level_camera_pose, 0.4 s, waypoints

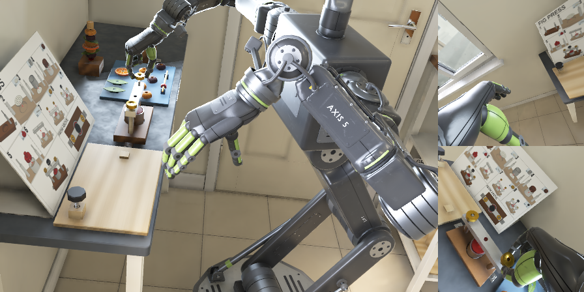R -152 668 1317, 0 100 1, -93 0 -36, 15, tips 15 26 124, 15 65 125, 7 45 63, -10 43 56, -22 41 51. L 36 481 661, 0 100 0, 97 0 26, 96, tips 15 12 123, 21 -106 124, 4 -106 125, -13 -107 122, -28 -104 102. Base. Camera 806, 7 56 83, 99 -13 0
R462667579500600501407500464015t500500500i500500500m500500500r500500500l500500500 L509620415500600500597500526096t500500500i500500500m500500500r500500500l500500500 B500500500

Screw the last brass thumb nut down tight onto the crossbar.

R461668580501600501407501463000t501512498i501488497m500499501l501499501
